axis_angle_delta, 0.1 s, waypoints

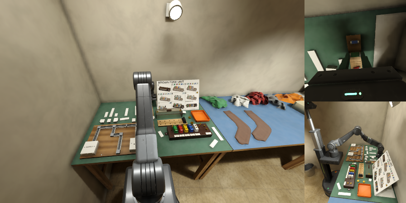R 740 -46 32, 0 0 -100, 1 -100 0, 34. Base. Camera -80 -6 704, 79 -6 -61, -7 -100 0

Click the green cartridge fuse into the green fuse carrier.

position: 0.0 0.0 1.5; rotation: 0.09 -0.99 0.12 0.1; gripper: 2.9
base: 0.0 0.0 0.0
